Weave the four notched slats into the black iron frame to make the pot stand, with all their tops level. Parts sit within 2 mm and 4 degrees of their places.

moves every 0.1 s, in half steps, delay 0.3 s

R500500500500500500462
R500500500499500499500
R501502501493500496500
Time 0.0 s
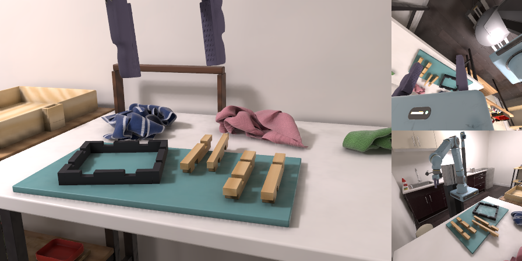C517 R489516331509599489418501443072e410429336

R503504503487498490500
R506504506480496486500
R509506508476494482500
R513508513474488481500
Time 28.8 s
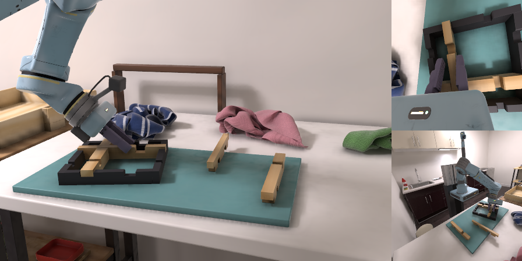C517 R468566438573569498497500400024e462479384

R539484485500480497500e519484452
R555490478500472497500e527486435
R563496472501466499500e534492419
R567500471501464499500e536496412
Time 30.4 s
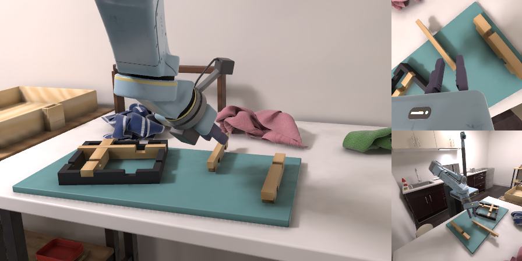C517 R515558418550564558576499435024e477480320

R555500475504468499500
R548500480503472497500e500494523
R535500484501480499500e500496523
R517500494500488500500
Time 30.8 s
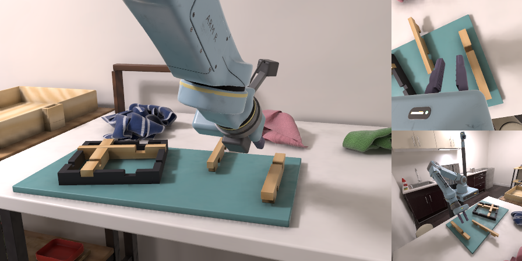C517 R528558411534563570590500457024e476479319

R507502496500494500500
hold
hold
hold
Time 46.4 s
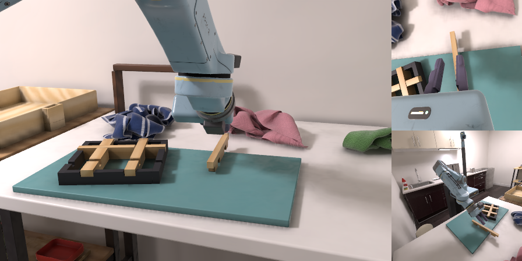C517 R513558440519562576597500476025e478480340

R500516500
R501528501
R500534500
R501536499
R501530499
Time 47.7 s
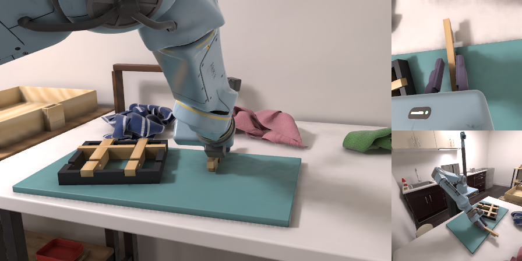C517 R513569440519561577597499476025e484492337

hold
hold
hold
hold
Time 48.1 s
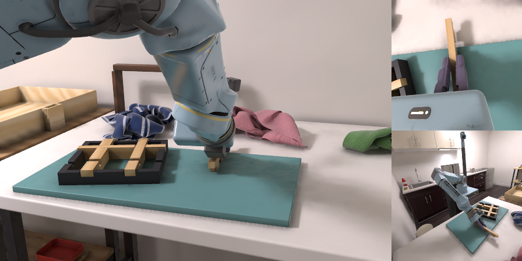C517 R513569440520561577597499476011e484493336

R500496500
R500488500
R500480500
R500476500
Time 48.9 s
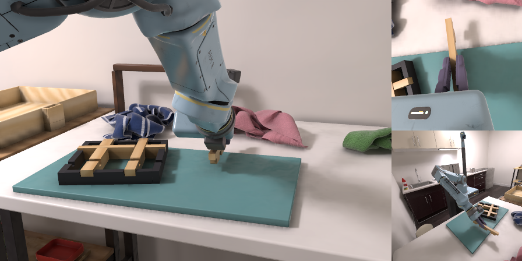C517 R513563440519561577597499477010e481486338

R480476497500468500500e485474510
R476488493500466500500e492486509
R470494493500464500500e497494509
R466498492500462500500e500500506
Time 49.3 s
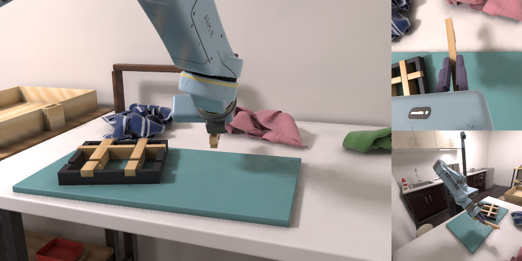C517 R510557440506561579600499493010e477478340

R462500491499462501500e501504504
R457500489499464501500e501504504
R453500488500462500500e501502504
R452500487500462500500
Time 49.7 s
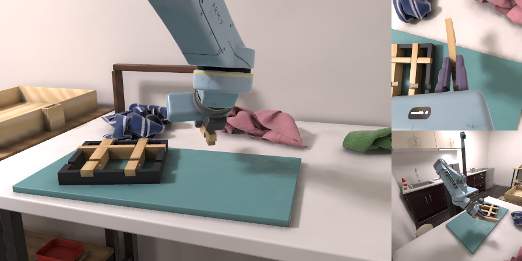C517 R502556438484561577598499521010e476478342

R450502485499464501500
R450500485499464501500e493494518
R450500485501462501500e493494521
R450500485501462501500e496498516
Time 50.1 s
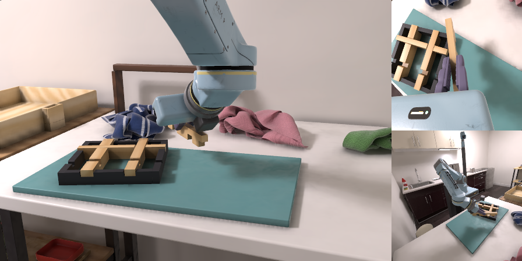C517 R492556435463562569588499548010e476478343

R450500485500462500500e499502513
R450498485500464500500
R452500484500462500500
R455500484500462500500e492494528
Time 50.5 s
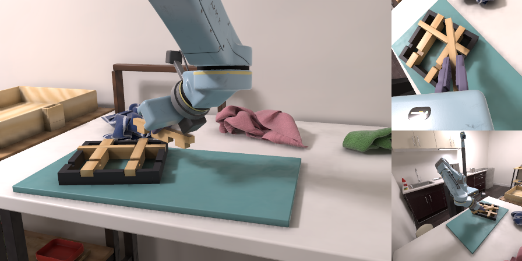C517 R481556432444561556571499571010e476477346

R456500485499462501500e488490536
R459498485497464500500e491496530
R464500485499464499500e496504524
R470500488500462500500e499508524
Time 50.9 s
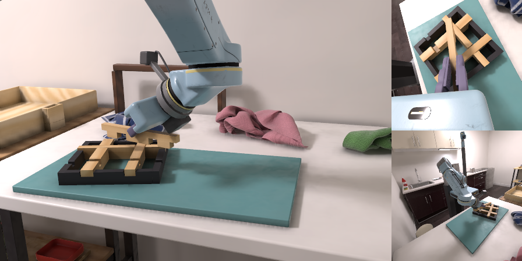C517 R470556428430561538547500588010e474476352

R476502488500462500500
R480502489500466500500
R484506490500470500500
R489514495500476500500e496512527
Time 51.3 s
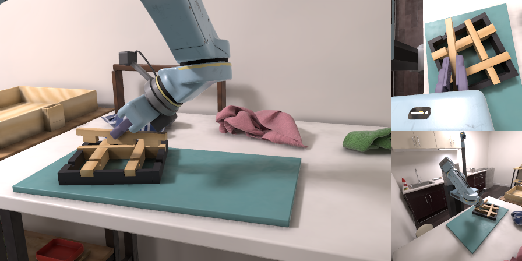C517 R464556425423562516521500598010e473478357

R494516497500486500500e495508526
R497512500500494500500e493500518
R500508500e495498511
hold
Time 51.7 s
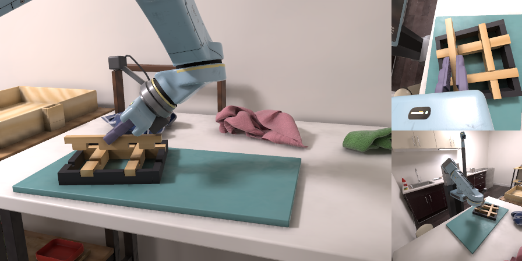C517 R461558424421561502503500600010e473480363

hold
hold
R499502499
R499506499499500501500
R501508499
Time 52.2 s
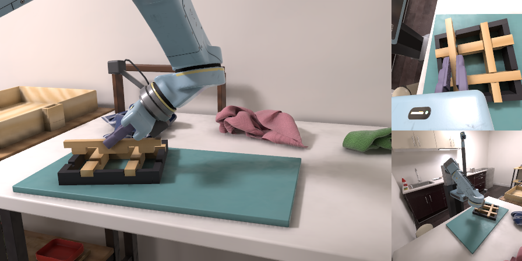C517 R461559424421562502502500600010e472479364

R500508500
R500508500
R500510500
R500510500
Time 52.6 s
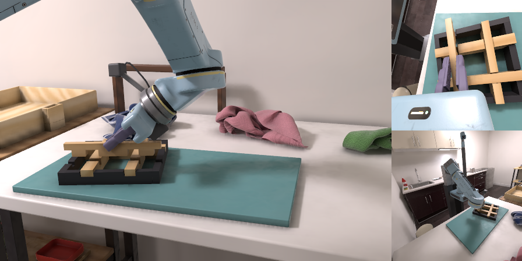C517 R461561423421561501502501600010e473481365

R500510500
R500510500
R500510500
R500510500e496498513
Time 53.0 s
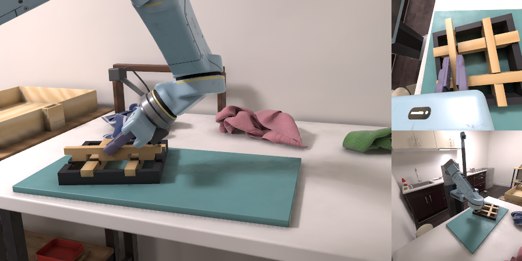C517 R461563423421561501502501600010e473482365

R500510500e492496517
R500510500e495500511
R500510500
R500510500
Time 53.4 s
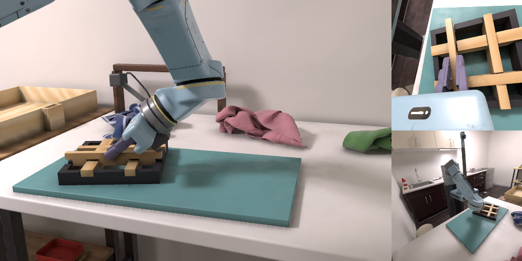C517 R461565423421561501502501600010e473482367

R500510500
R500508500
R500508500
R500506500
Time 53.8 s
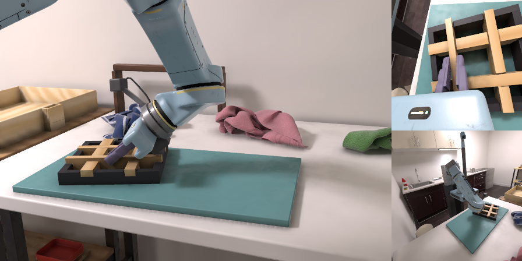C517 R461567423421561501502501600010e473483368

hold
hold
R500500500
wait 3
R500500500500500500510
hold
hold
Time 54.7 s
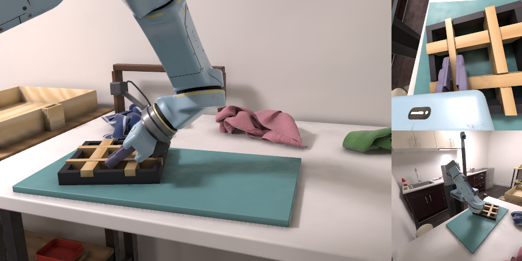C517 R461568423421561501502501600010e473484368

hold
R500496500
R500486503
R500472503
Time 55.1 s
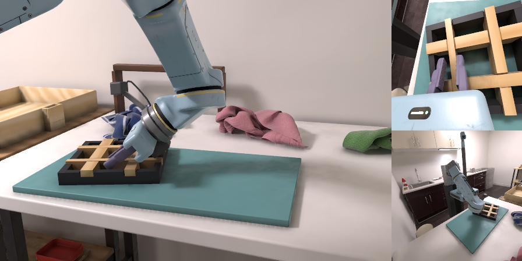C517 R461568424421561502502501600021e473484368

R499460501
R499450499
R500440494
R500430489
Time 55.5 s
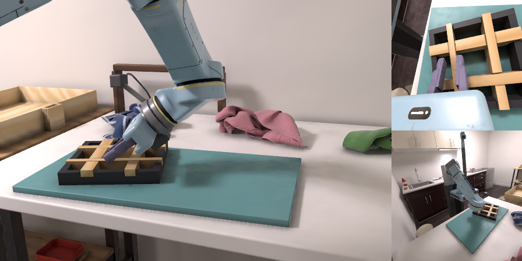C517 R461563424421561501502501600021e471480368

R498426482
R498428476
R498440473
R500454477e488472472
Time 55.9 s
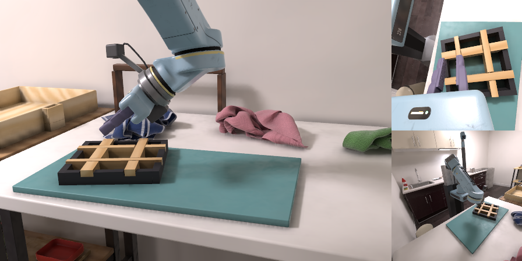C517 R461548422421561502502501600021e466470363

R498470484
R500484492
R500492497
hold
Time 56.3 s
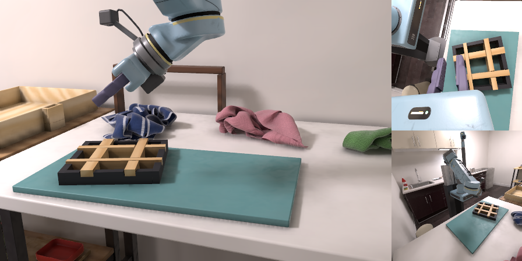C517 R460537417421561502502501600021e463463358

hold
hold
hold
hold
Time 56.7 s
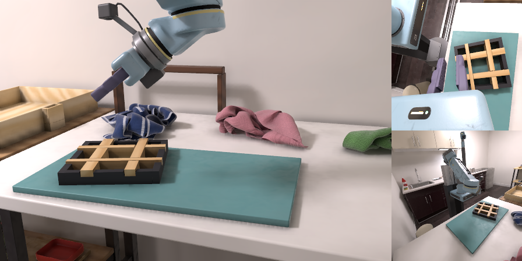C517 R460536416421561501502501600021e463463357

hold
hold
hold
hold
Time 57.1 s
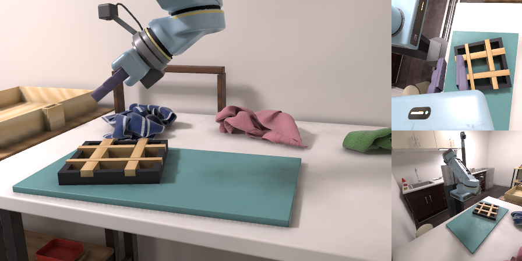C517 R460536416421561501502501600021e463463357

hold
hold
hold
hold
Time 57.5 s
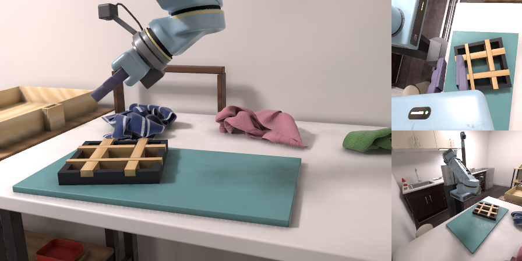C517 R460536416421561501502501600021e463463357

done
